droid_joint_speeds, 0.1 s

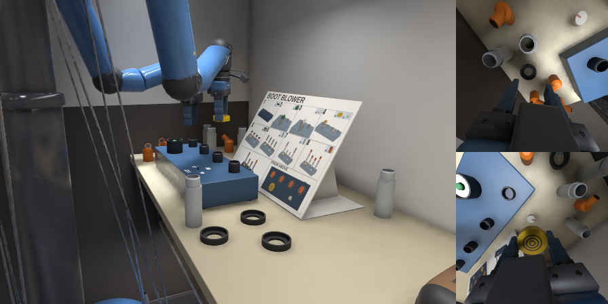R joints -23 13 102 0 -112 -95, 474 -51 176, 3 1 -100, 88 47 3, 58. L joints -11 13 94 0 -107 -54, 501 130 136, 0 0 -100, -91 -41 0, 54. Torso joints 786. Base. Camera -394 -816 330, 74 63 -24, 65 -76 1

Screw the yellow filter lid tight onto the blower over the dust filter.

[-0.25, -0.31, 0.51, -0.05, -0.03, -1.18, 0.43, 0.00, 0.00, -0.01, 0.00, 0.00, 0.00, 0.43, 0.000, 0.000, 0.000, 0.00]
